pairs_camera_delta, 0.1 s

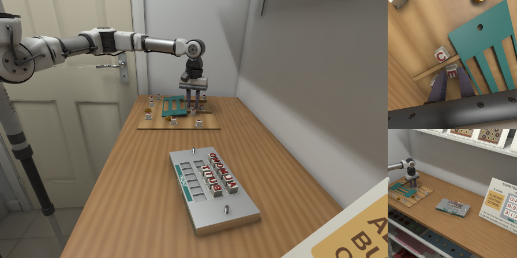R -5 -103 842, -5 89 46, -98 -12 14, 23. Base. Camera 329, 5 -89 -45

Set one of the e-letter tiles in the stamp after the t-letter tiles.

position x=-1 y=+7 z=+4 | base forward=+0 left=+0 turn_left=+0.0
